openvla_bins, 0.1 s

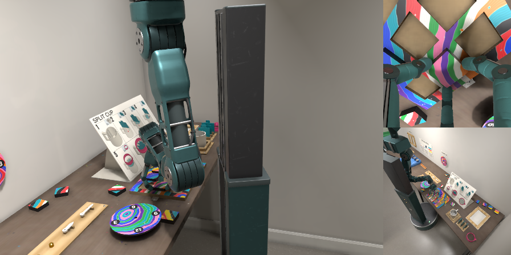R -120 215 1152, 6 94 33, -5 33 -94, 53, tips 0 -35 152, 30 17 152, -30 17 152. Base. Camera 602, -6 -94 -33

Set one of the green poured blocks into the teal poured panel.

129 128 128 128 128 128 64 128 128 128 128 128 128 128 128 128 128 128 128
